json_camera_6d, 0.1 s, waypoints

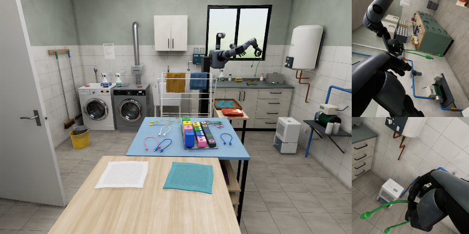R 1073 -798 2706, -5 88 47, 100 1 8, 0, tips 18 46 107, 25 60 107, 6 45 63, -14 43 56. L 972 -905 3009, 64 76 10, -6 -8 99, 96, tips 17 13 122, 29 -106 123, 6 -107 125, -18 -107 121. Base. Camera 736, 0 -94 -34
{"right": {"position": [1.073, -0.798, 2.706], "rotation": [-0.072, -0.467, 0.881, 0.996, 0.006, 0.085], "gripper": 0.000, "thumb": [0.018, 0.046, 0.107], "index": [0.025, 0.060, 0.107], "middle": [0.006, 0.045, 0.063], "ring": [-0.014, 0.043, 0.056]}, "left": {"position": [0.972, -0.905, 3.009], "rotation": [-0.768, 0.641, 0.005, -0.062, -0.083, 0.995], "gripper": 0.096, "thumb": [0.017, 0.013, 0.122], "index": [0.029, -0.106, 0.123], "middle": [0.006, -0.107, 0.125], "ring": [-0.018, -0.107, 0.121]}, "base": [0.000, 0.000, 0.000]}

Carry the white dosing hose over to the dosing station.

{"right": {"position": [1.073, -0.798, 2.706], "rotation": [-0.071, -0.466, 0.882, 0.997, 0.003, 0.082], "gripper": 0.001, "thumb": [0.020, 0.059, 0.098], "index": [0.024, 0.049, 0.102], "middle": [0.006, 0.044, 0.064], "ring": [-0.013, 0.043, 0.056]}, "left": {"position": [0.972, -0.905, 3.009], "rotation": [-0.768, 0.641, 0.005, -0.062, -0.083, 0.995], "gripper": 0.096, "thumb": [0.017, 0.013, 0.122], "index": [0.029, -0.105, 0.124], "middle": [0.006, -0.107, 0.124], "ring": [-0.018, -0.107, 0.121]}, "base": [0.003, 0.000, 0.001]}
